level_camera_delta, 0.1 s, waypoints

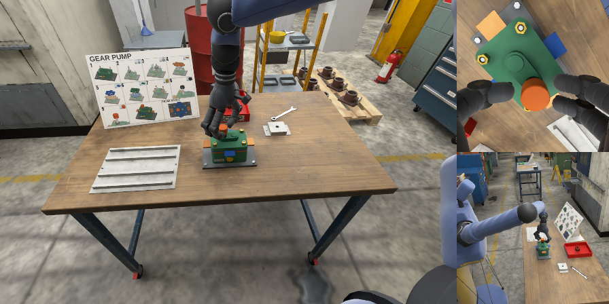R -15 457 563, -3 100 -4, -59 -5 -80, 44, tips 0 -33 159, 15 32 160, -15 35 163. Base. Head -12 45. Camera 586, 0 71 71, 100 0 0

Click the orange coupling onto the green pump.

R501476499501500500514t500492509i500510512m500510513 B500500500 E502499
